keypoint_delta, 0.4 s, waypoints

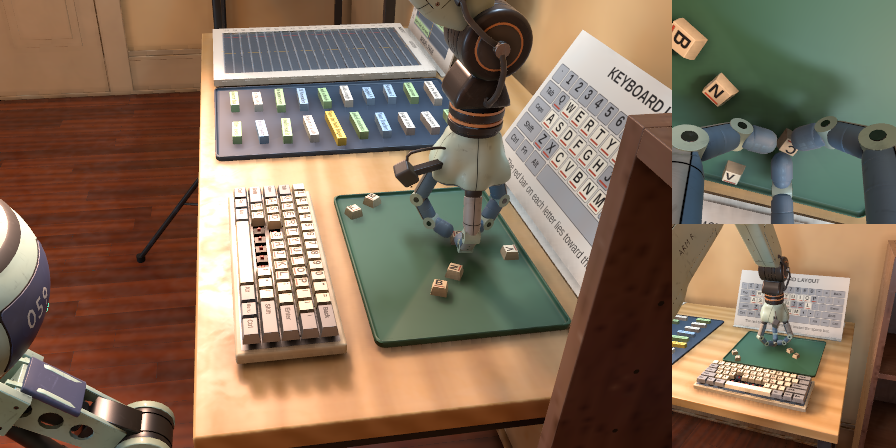R 157 468 681, 0 100 0, 0 0 100, 15, tips 0 -15 131, 14 7 132, -14 6 133. Base. Camera 480, 1 55 84, 100 -1 0

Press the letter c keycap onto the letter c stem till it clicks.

R500497500500500515500500485t500500500i495499498m504500498 B500500500
